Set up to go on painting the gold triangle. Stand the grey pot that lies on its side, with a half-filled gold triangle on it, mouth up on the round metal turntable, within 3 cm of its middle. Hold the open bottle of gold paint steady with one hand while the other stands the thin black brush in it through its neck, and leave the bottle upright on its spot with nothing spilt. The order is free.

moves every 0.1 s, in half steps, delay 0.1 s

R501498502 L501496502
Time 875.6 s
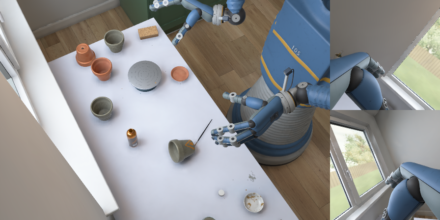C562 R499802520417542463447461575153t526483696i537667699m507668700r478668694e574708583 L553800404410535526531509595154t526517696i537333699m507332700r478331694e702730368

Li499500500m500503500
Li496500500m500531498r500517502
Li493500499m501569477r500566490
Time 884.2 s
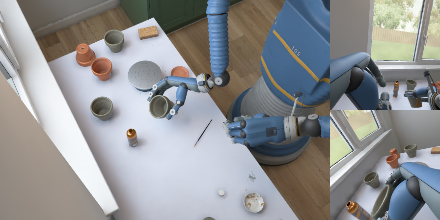C562 R492865452441557443437510577099t526510698i537640700m507632699r478630694e556747534 L564823408447571545583534545007t530448676i532401679m511430620r482435607e720739362

R449478634482500539500 L484578556470536488500
R451484634480500538500 L483580558470536488500
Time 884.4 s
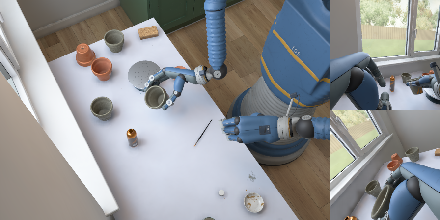C562 R487862463435546440435507575099t525510698i537640700m507632699r478630694e554746539 L563831412454577544588534532007t530448676i532401679m511430620r482435607e714739362

R453492637479502540500 L483580560470536488500
R455502635479502540500 L482582561470536488500
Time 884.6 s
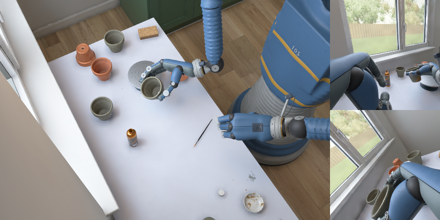C562 R483860474431535436433504574099t525510698i537640700m507632699r478630694e551748543 L562838417462583542593533519007t530448676i532401679m511430620r482435607e706739362

R459514634480500538500 L482584563470536488500
R464524631480500536500 L481588565470536488500
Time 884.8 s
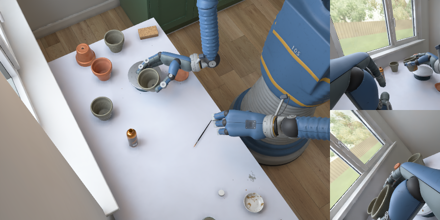C562 R479859485428523434432500574099t525510698i537640700m507632699r478630694e547753547 L561846421470588538595530505007t530448676i532401679m511430620r482435607e697738364

R471530621481500532500 L481590565468536488500
R478530602485502527500 L483592568468536488500
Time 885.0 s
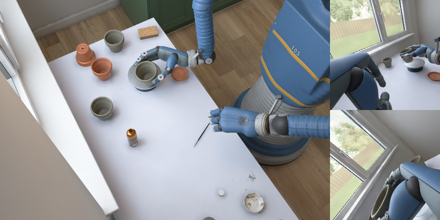C562 R475860497428511432431497573099t525510698i537640700m507632699r478630694e543761550 L560854426477592532596527492007t530448676i532401679m511430620r482435607e688738366

R485524575489502520500 L483592568470536488500
R491516549493502513500t504523499i499485499m501493499 L483592568470536488500
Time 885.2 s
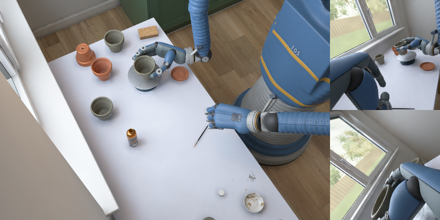C562 R473863506428501431431494572099t525510698i537640700m507632699r478630694e540769553 L558862431485595526595521479007t530448676i532401679m511430620r482435607e677737371

L485592566470536488500
L486592562471534491500
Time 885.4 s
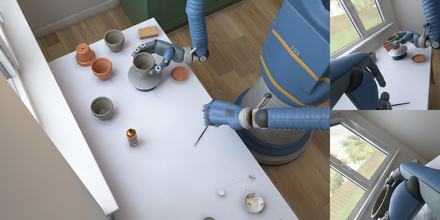C562 R472865511428496431431493572099t525510698i537640700m507632699r478630694e538775554 L557870436491598519593515467007t530448676i532401679m511430620r482435607e666737376

L488592557475530492500
L491590545481522495500
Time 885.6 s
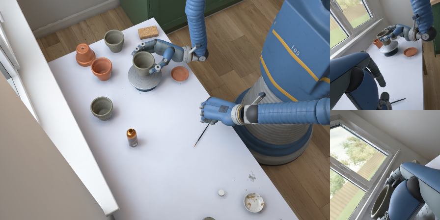C562 R472865513428495431432493573099t527510698i537640699m507632699r478630694e538776555 L556879441497599510589508456007t530448676i532401679m511430620r482435607e655738383

L494582531486516497500
L499568518492508500500
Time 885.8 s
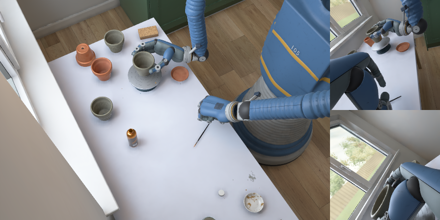C562 R472865513427495432432493573099t527510698i537640699m507632699r478630694e538776555 L555887445500600504586502449007t530448676i532401679m511430620r482435607e646740389

R504494501 L502550509
L503532503
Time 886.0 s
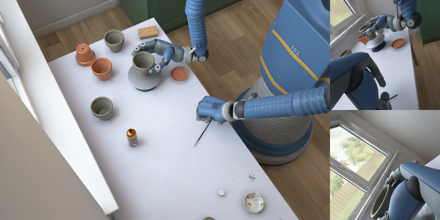C562 R472865513427495432432493573099t527510698i537640699m507632699r478630694e538775555 L554893447501600501584499445007t530448676i532401679m511430620r482435607e641743393

hold
L502504500500500502500
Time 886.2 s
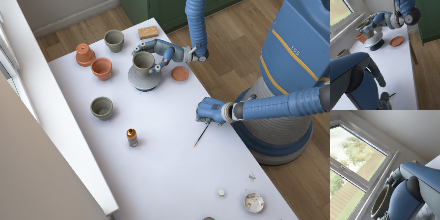C562 R472865513427495432432493573099t527510698i537640699m507632699r478630694e538775555 L555897448501600500584499445007t530448676i532401679m511430620r482435607e639745393

hold
hold
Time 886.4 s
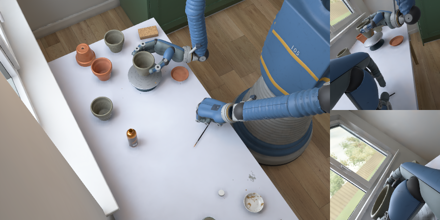C562 R472865513427495432432493573099t527510698i537640699m507632699r478630694e538775555 L554898448500600500584500445007t530448676i532401679m511430620r482435607e638745393

R502496499
hold
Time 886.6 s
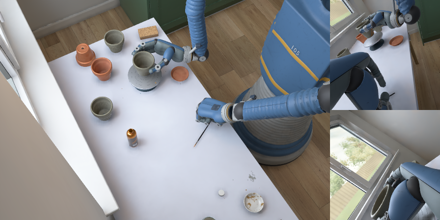C562 R472865513427495432432493573099t527510698i537640699m507632699r478630694e538775555 L554898448500600500584500445007t530448676i532401679m511430620r482435607e638745394

hold
R504492499 L505496497
R505492497
